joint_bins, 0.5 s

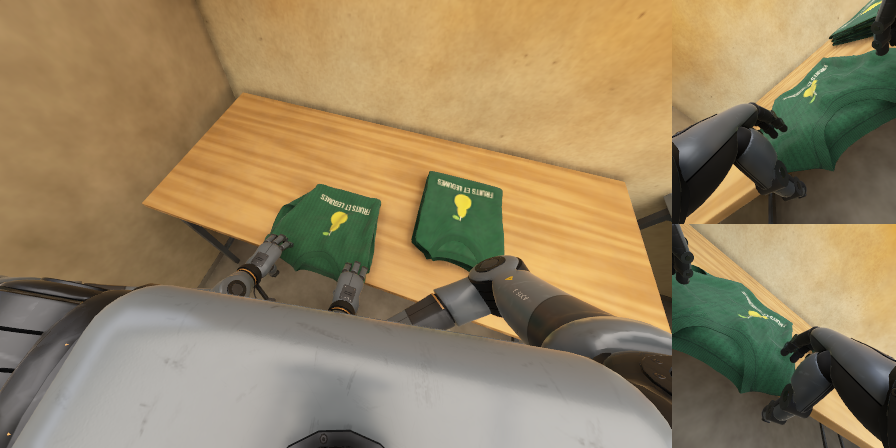R joints 39 20 -121 107 -15 -111 137, 278 2 53, 30 -6 -95, 93 -20 31, 80, tips 16 -2 123, 28 95 125, 6 95 125, -17 95 121. L joints -1 75 -75 114 -65 -44 127, 324 218 50, 30 -6 -95, -93 20 -31, 80, tips 17 2 123, 28 -95 125, 6 -96 124, -17 -95 121. Torso joints 797. Base. Head 9 62. Camera 114 10 733, 46 7 -88, 16 -99 0

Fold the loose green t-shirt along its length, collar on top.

106 121 129 110 98 116 117 214 128 128 128 128 128 128 128 128 128 128 128 128 120 126 127 118 89 111 158 213 128 128 128 128 128 128 128 128 128 128 128 128 128 128 128 128 128 128
